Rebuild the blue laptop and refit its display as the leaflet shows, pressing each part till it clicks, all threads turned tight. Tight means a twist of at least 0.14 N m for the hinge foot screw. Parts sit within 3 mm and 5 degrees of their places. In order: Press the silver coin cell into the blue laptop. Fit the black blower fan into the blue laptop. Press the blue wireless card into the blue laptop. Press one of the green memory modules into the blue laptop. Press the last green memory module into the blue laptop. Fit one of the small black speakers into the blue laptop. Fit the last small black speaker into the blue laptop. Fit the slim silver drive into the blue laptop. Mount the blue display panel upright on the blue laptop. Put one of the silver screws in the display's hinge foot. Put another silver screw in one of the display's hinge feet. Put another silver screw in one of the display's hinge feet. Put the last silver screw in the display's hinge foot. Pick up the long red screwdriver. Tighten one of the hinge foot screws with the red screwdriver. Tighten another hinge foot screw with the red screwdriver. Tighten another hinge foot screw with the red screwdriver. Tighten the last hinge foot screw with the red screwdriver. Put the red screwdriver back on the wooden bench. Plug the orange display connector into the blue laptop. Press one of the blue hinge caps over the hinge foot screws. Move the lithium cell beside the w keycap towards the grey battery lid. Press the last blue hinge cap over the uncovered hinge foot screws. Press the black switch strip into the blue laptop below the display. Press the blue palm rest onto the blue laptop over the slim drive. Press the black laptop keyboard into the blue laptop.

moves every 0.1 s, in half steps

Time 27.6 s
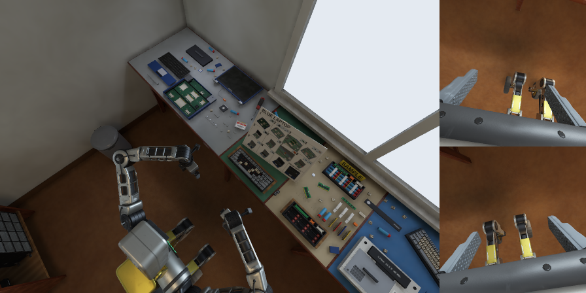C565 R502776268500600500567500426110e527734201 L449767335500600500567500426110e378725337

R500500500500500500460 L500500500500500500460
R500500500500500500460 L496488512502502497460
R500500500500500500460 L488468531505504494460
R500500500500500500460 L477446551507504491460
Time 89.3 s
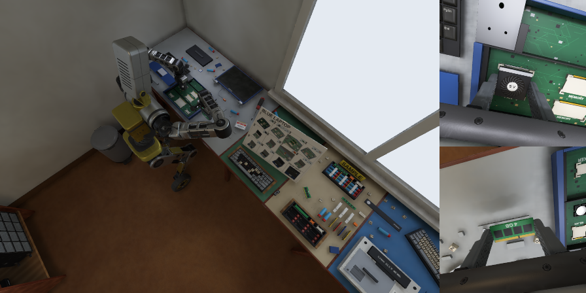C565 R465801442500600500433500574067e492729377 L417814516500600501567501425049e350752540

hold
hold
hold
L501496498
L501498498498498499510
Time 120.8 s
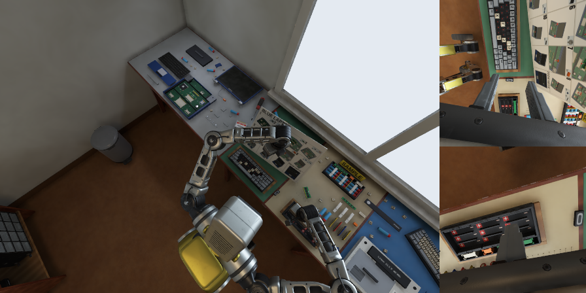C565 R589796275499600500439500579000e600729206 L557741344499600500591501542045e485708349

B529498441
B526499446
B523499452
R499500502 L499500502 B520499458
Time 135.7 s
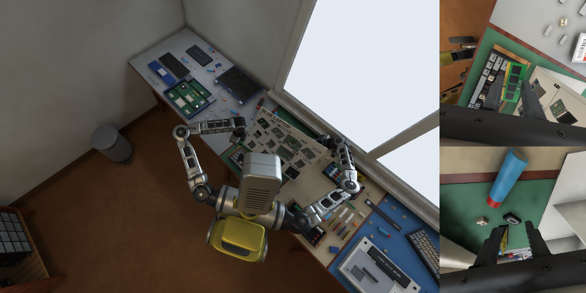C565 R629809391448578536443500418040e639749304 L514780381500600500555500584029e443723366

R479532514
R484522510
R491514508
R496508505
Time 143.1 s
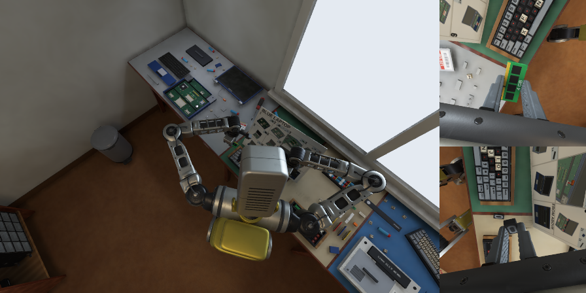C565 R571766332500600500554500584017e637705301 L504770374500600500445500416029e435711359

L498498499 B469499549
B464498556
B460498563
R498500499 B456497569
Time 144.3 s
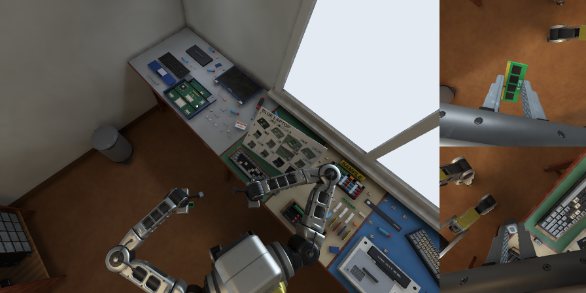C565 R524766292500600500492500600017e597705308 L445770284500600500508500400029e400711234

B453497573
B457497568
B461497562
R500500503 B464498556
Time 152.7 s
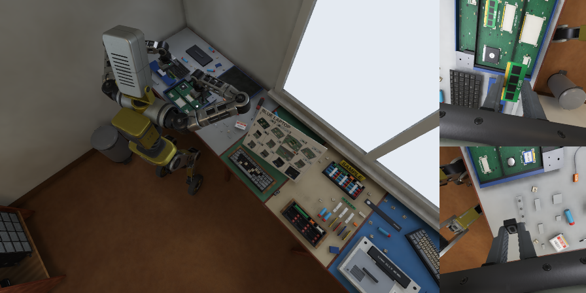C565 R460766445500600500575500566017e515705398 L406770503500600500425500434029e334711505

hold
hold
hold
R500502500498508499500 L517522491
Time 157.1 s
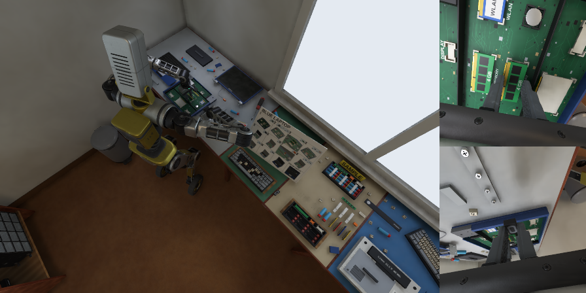C565 R460799444458577547425500433017e517725362 L430812489500600500425500434029e363733503

L500512500
L500508500
L500504500500500500510
L500502500500500500507
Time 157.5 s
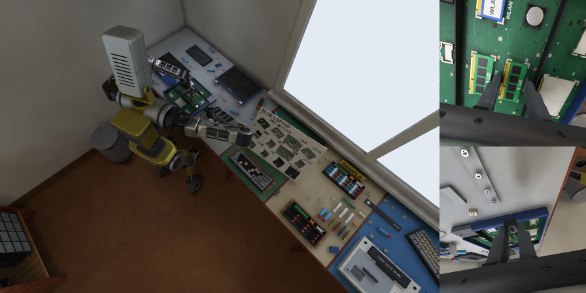C565 R460799444458577547425500433017e517725362 L430814489500600500425500434038e363734503

hold
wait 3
L500498500
L500492500
L500486500
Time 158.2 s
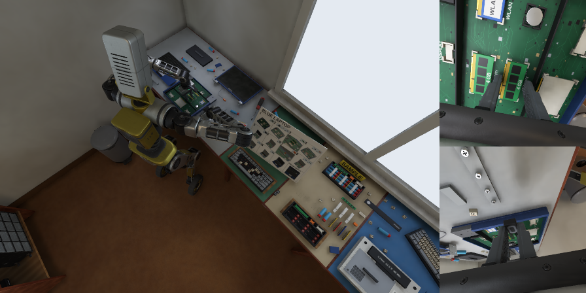C565 R460799444458577547425500433017e517725362 L430814489500600500425500434036e363734503

L500488500
hold
hold
L500500500500500500464
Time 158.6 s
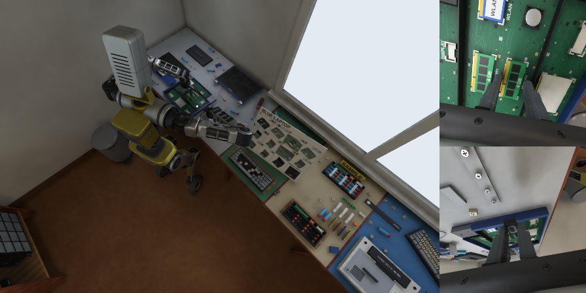C565 R460799444458577547425500433017e517725362 L430812489500600500425500434036e363733503

hold
hold
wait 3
L500502500
L500506500
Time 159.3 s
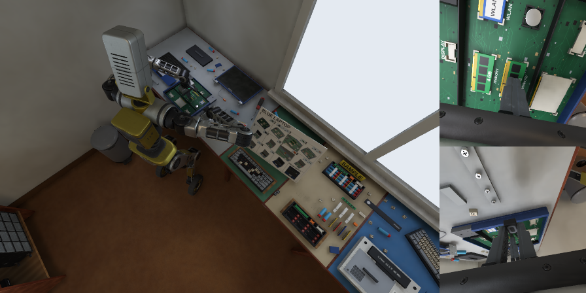C565 R460799444458577547425500433017e517725362 L430812489500600500425500434000e363734503

L500510500
L500508500
hold
hold
L500508500
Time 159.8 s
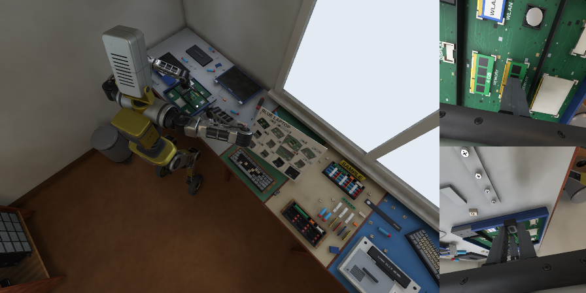C565 R460798444458577547425500433017e517725362 L430813489500600500425500434000e363734503

L500514500
L500520500
L500526500
L500532500
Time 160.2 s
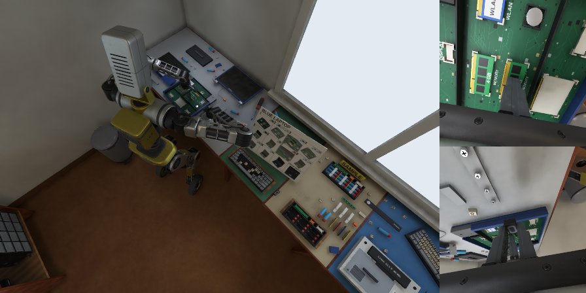C565 R459798443458577547425500433017e517725362 L430813489501600500425500434000e363734503

L500536500
L500538500
L500534500
L500528500
L500520500
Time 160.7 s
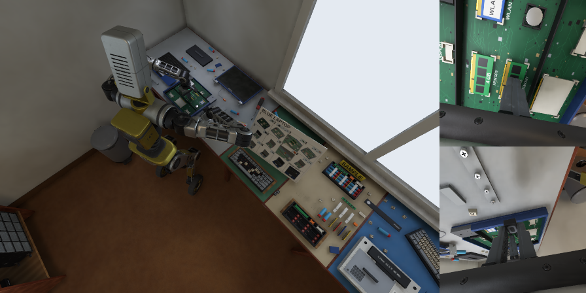C565 R459799443458577547425500433017e517725362 L430814489500600500425500434000e363735503

L500510500
L500504500
L500502500
L500502500500500500500
hold
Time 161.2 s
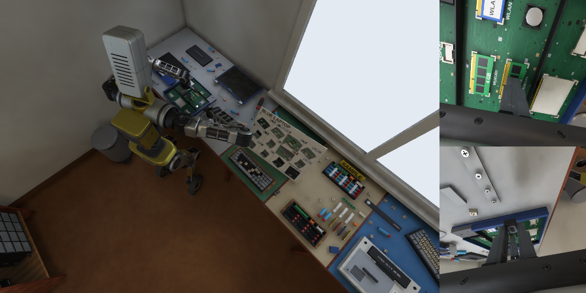C565 R460798444458577547425500433017e517725362 L430814489500600500425500434000e363735503

hold
R498502499500492500500 L500490500e502490501
R496502499500486500500 L500474500e499478504
R494500501500484500500 L500454503
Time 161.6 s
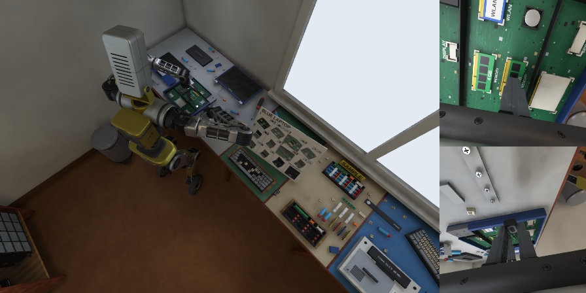C565 R459799444456577545429500430017e517724363 L430811489500600500425500434000e363732503

R496500499498482499500 L494444511
R493500499498476499500 L477454535
R492500501500466500500 L460472563
R488500498500454500500 L446486580
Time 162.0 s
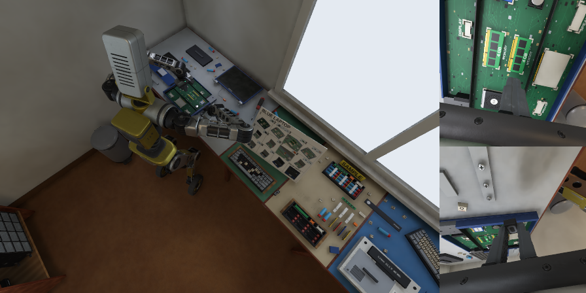C565 R457799443447578534446500416017e518724367 L424801499500600500425500434000e356727505

R487500497500444500500 L444494586
R484500495500436500500 L447498583e449492503
R485500496502432501500 L450500575e460490502
R485500496502432501500 L459500562
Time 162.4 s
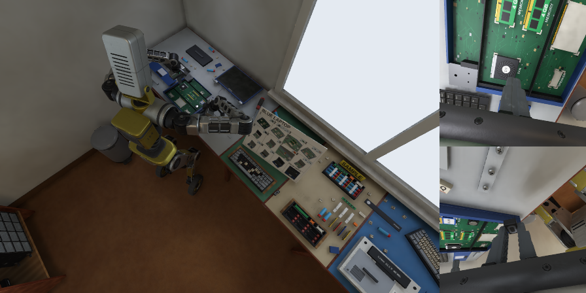C565 R455798443438578510484500401017e519725379 L414801514500600499425500434000e345725506

R487500494500432500500e495500580 L469498545
R488500496500432500500 L484498523
R493500497500432500500 L495500509
R493502497500432500500
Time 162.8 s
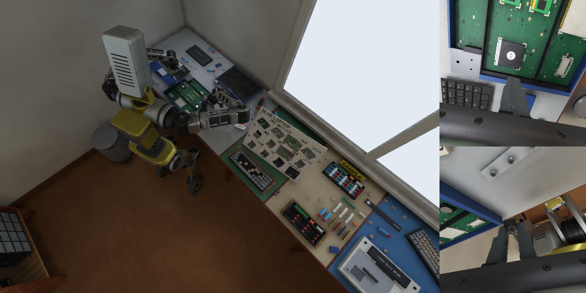C565 R452798442442577475540500408017e516726396 L410801520500600500425500434000e342725506

R494502498501432498500
R495500496501432498500
R497500498500432500500e466496578
R496500499500432500500
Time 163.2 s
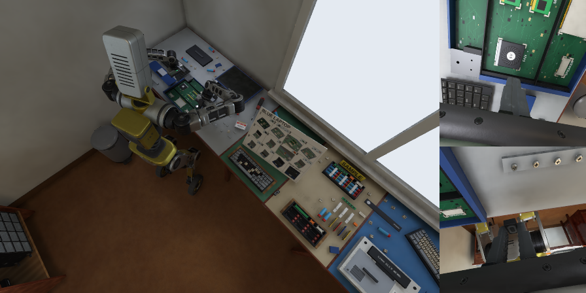C565 R451799441462577450580500440017e510727412 L410801520500600500425500434000e342725506

R497500500500432500500
R499500502501432498500
R499500504500432500500
R499500504500432500500
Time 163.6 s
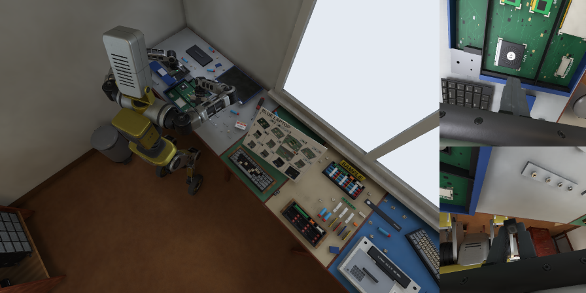C565 R451798442487578438598500480017e502727426 L410800520500600500425500434000e342725506

R499500504500432500500e456492549
R499500507501432498500
R498500509500432500500
R498502509500432500500
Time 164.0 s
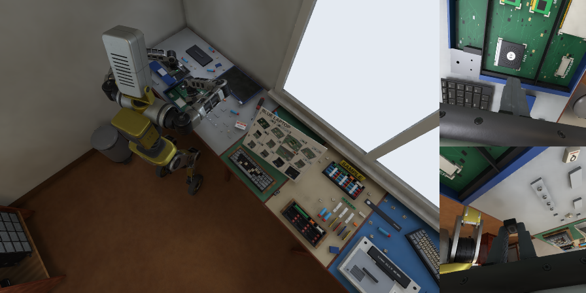C565 R450798443523578441593500536017e492726436 L410801520500600500425500434000e342725506

R498500512500432500500
R497500513500432500500e462486528
R496500515500432500500e460484527
R496500515500432500500e463482524
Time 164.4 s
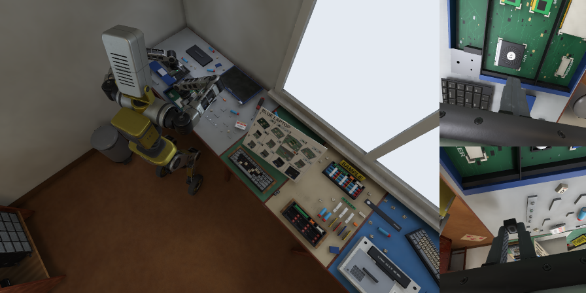C565 R450798446549578460563500577017e483723442 L410801520500600500425500434000e342725506

R496500515500434500500
R495500516502434501500
R492500517500432500500
R489500517500432500500
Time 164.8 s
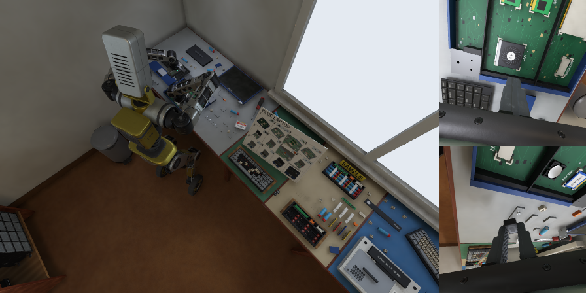C565 R448798450562578489518500598017e477720445 L410801520500600500425500434000e342725506

R488498518500432500500
R489500517500432500500
R486500517502432501500
R485500516502434501500e483470505
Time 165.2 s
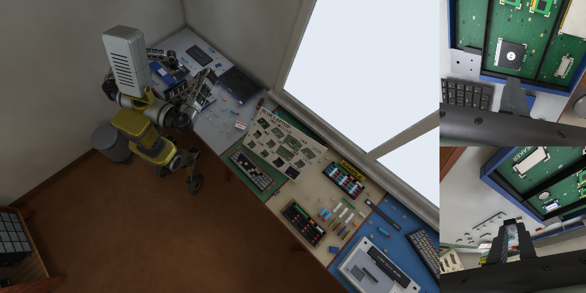C565 R446798453559578521467500595017e473716447 L410801520500600500425500434000e342725506

R483500518500434500500
R482500516500432500500
R482500516500432500500
R482498513500432500500
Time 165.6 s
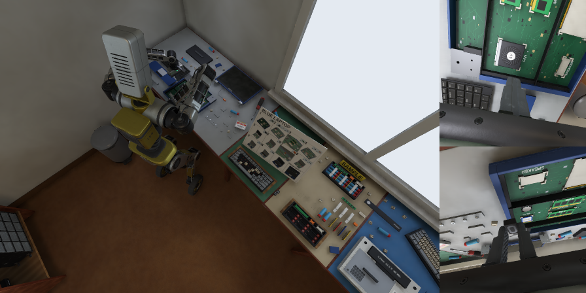C565 R442798457542578547426500567017e471710447 L410801520500600500425500434000e342725506

R480498512500432500500
R477500513500432500500
R477500513500434500500
R477500510500434500500e531474481
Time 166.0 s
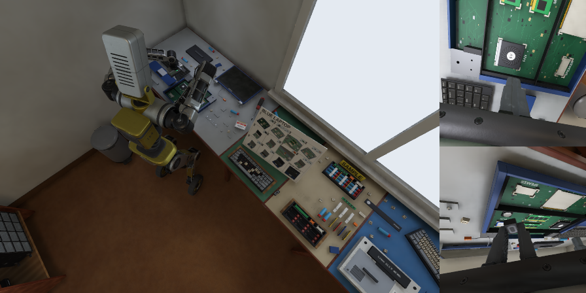C565 R437798459515578561403500523017e473703445 L410801520500600500425500434000e342725506

R478500508499432502500e564490464
R479500507499432502500e586504451
R479500507502432501500e584504447
R479502504502432501500e577508442
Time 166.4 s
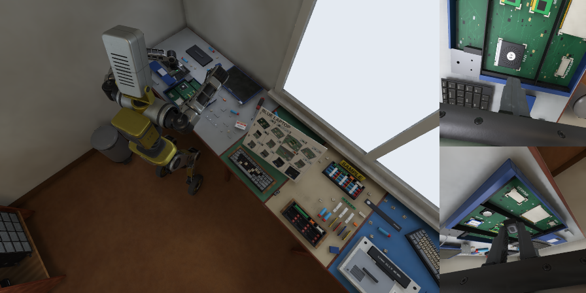C565 R433798460487578561402500479017e488702436 L410801520500600500425500434000e342725506

R480502502502434501500e570506441
R483502499500438500500e554506448
R486506499500446500500e533506465
R487526500500466500500e521528486
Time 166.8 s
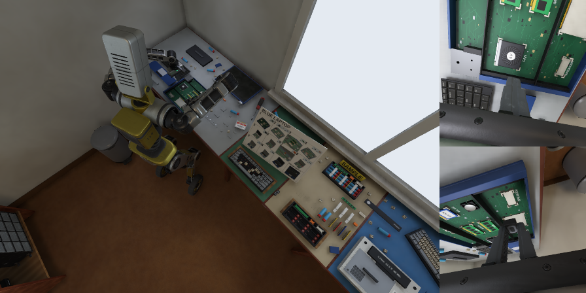C565 R429800460460578548423500436017e499703426 L410801520500600500425500434000e342725506

R492542501500486500500e514552498
R494532501e506544502
hold
hold
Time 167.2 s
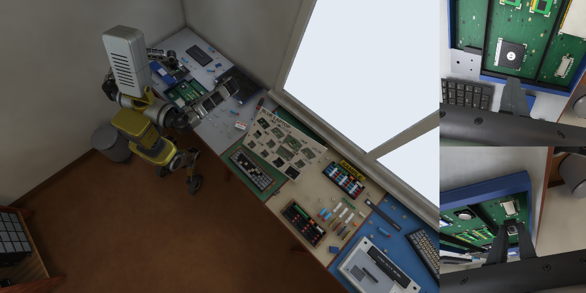C565 R428805461458578547425500434017e501711426 L410801520500600500425500434000e342725506

hold
R501516498e507524495
R501532498e512544492
R501532498e510546490
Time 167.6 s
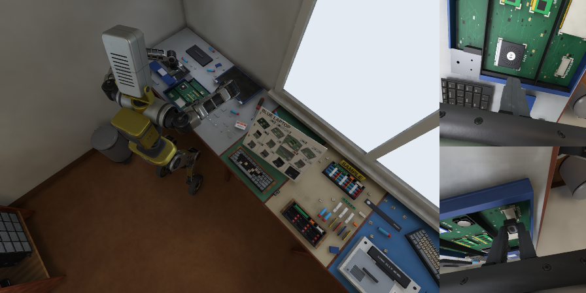C565 R428808460458578547425500434017e502715425 L410801520500600500425500434000e342725506

R500522500e506534492
R500516500e505522494
R501516498e507522491
R500516500e509524489
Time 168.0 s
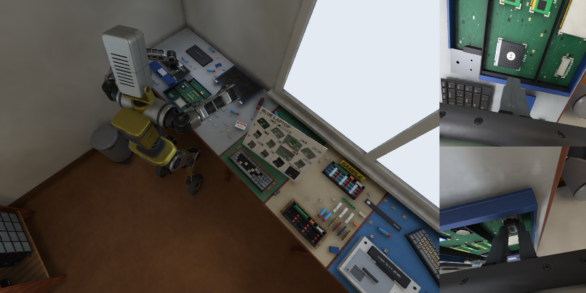C565 R428812460458577548425500434017e504721424 L410800520500600500425500434000e342725506

R500518500e507524491
R501524498e501526496
R500528500e500528497
hold
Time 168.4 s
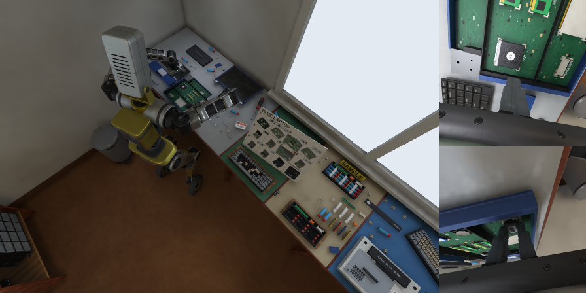C565 R428813460457576548425501433017e505724421 L410800520500600500425500434000e342725506

hold
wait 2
R502522501
R500514500e496508505
R500504500e500504500
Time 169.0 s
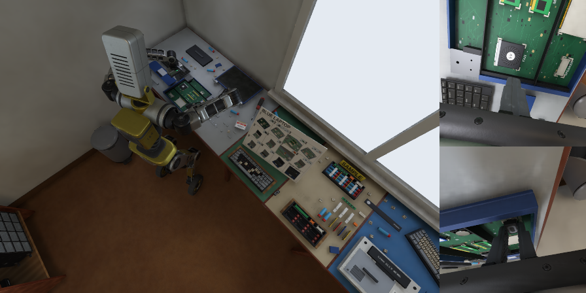C565 R428813460457576548425501433017e506725420 L410801520500600500425500434000e342725506

R500498500e502494501
R500496500e502492501
hold
hold
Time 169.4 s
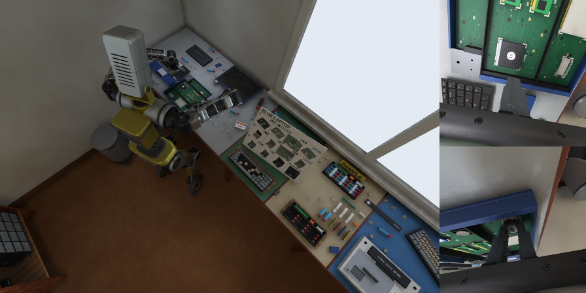C565 R428813460458577547425500434017e506725420 L410800520500600500425500434000e342725506

hold
R500498500 L477502513
R500500500500500500510e502502497 L454500525
R500500500498500499507e505504494 L438500533
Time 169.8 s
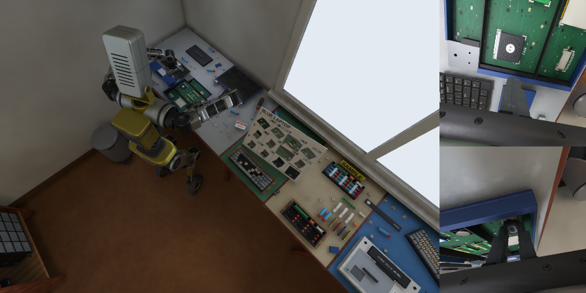C565 R428812460458577547425500433025e506725419 L405801522500600500425500434000e338725505

R501500498498500499500e501500498 L436500536
L441502532
L456500523
L477500513
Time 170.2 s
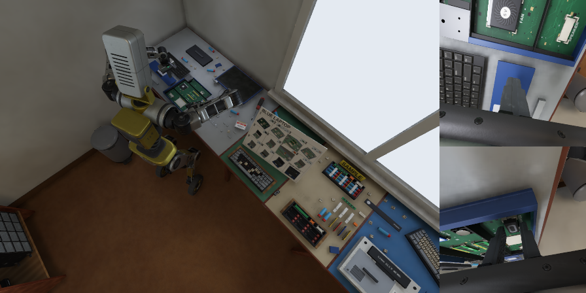C565 R428812460458578547425500433024e506725419 L393801529500600500425500434000e329725504

hold
hold
R500498500 L500500500
R500482500
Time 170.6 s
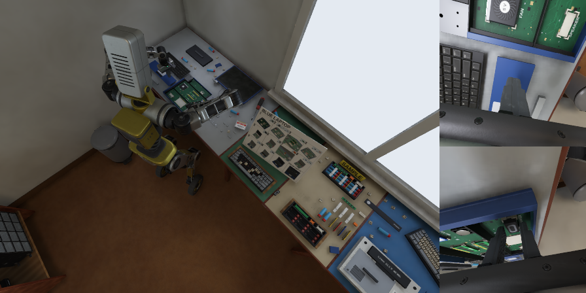C565 R428812460458578547425500433024e506725419 L392801529500600500425500434000e328725504

R502464501500500500510
R510448503500504500500
R523442503500512500500e517454472
R551454507498528499500e532482444
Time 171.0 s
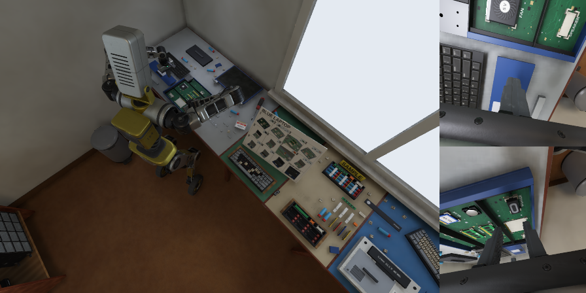C565 R432801461461578549421500438034e508716417 L392800529500600500425500434000e328725504

R577474510498546499500e541514423
R602484513497560500500e540532409
R618486512496566499500e530526411
R622484511497568498500e519508431 L500500500
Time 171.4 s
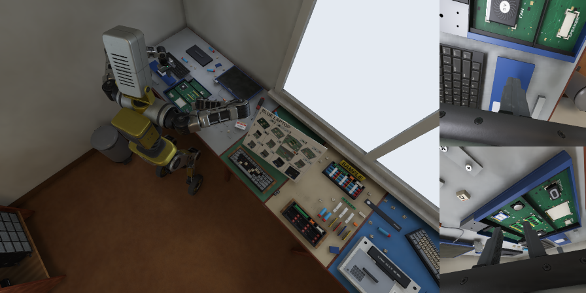C565 R454797463486580559402499478034e516720399 L392800529500600500425500434000e328725504

R619484505497570498500
R615480497497570500500
R608476486497570500500
R601472473493568502500
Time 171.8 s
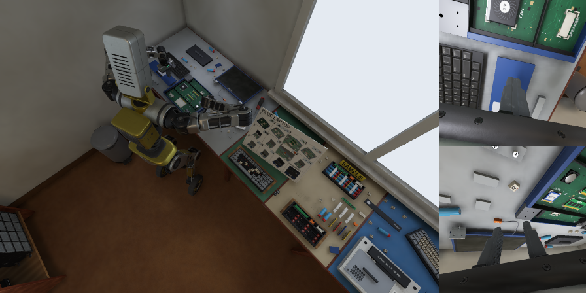C565 R478792462517581556404499529034e518719388 L392801529500600500425500434000e328725504

R595468461489566507500
R588462445487566513500
R579458430486566517500
R569454417487564520500
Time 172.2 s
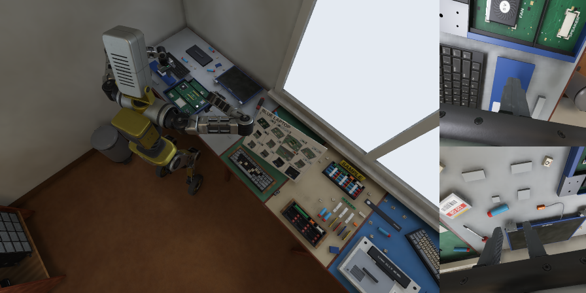C565 R497784449530588536430495571034e519716374 L392801529500600500425500434000e328725504

R561452408490564522500
R557458400493564525500
R555468396496564525500
R554480397497566520500
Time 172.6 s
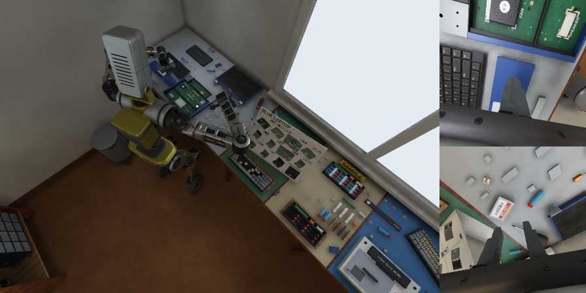C565 R507776430527594520466490593034e513719350 L392801529500600500425500434000e328725504

R553490402496566517500
R553502404498568516500
R552510403497568513500e455536438
R551518400498568512500e449540439
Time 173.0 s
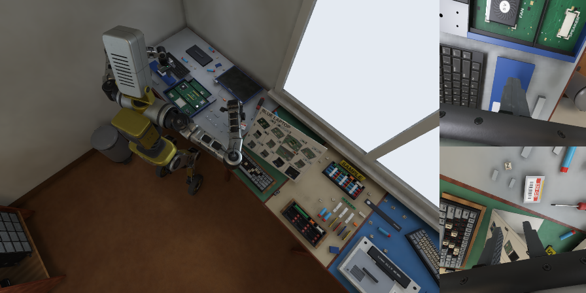C565 R520776407521598505522491597034e504726334 L392801529500600500425500434000e328725504

R550522402500568513500e448536446
R551528400502568514500
R550530402503568512500
R550528402505568509500
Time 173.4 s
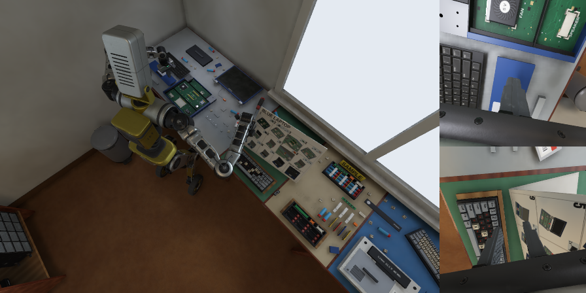C565 R531782386511599498568493573034e493732323 L392801529500600500425500434000e328725504

R552528403508568509500e458522472
R553528404508568509500e465524480
R552528406509566507500e471520485
R552528406511566506500e476516488
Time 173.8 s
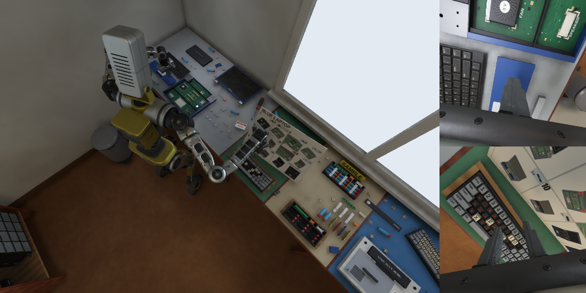C565 R541787368505600501593495537034e485737318 L392801529500600500425500434000e328725504

R552528406512568504500e482518493
R554526407510568503500e490516500
R555528406512568502500e498514503
R556528407513568500500e502514507
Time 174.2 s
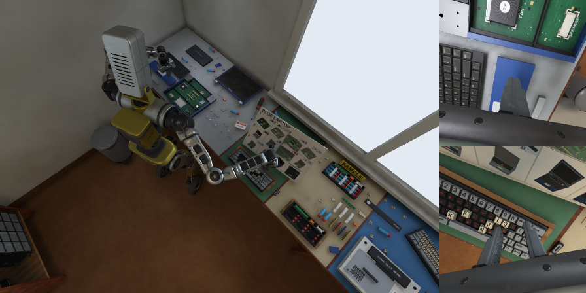C565 R554794345504599509598498480034e483740318 L392801529500600500425500434000e328725504

R556528407512568497500e510512510
R557526410511564496500e517508514
R556524414509562495500e523506519
R550520425508556493500
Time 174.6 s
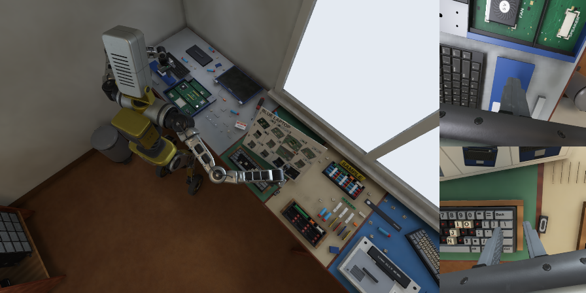C565 R565800326512598514578500437034e486742321 L392801529500600500425500434000e328725504

R544516435505546494500
R534512451504534495500
R526508464502524494500
R519506477501518496500
